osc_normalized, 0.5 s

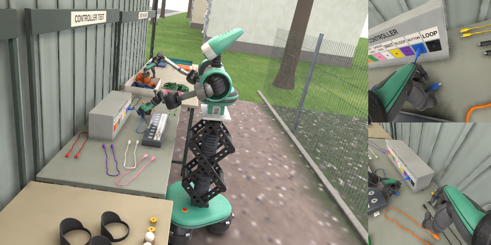R 489 -408 1070, -15 26 -96, 87 49 0, 14, tips 18 26 107, 17 67 107, 6 43 74, -10 40 66, -22 40 59. L 481 -170 841, 11 -25 -96, -91 -41 0, 15, tips 17 -26 107, 17 -68 108, 6 -43 74, -10 -40 66, -22 -39 59. Base. Camera 237 1923 1646, -3 -93 -36, -99 -2 13

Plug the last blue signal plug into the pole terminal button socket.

[0.000, 0.000, 0.000, 0.000, 0.000, 0.000, 0.70, 0.000, 0.000, 0.000, 0.000, 0.000, 0.000, 0.000, 0.000, 0.000, 0.000, 0.000, 0.000, 0.000, 0.000, 0.000, 0.016, -0.029, -0.136, -0.014, -0.014, 0.007, 0.69, 0.000, 0.000, 0.000, 0.000, 0.000, 0.000, 0.000, 0.000, 0.000, 0.000, 0.000, 0.000, 0.000, 0.000, 0.000, 0.000, 0.000, 0.000]
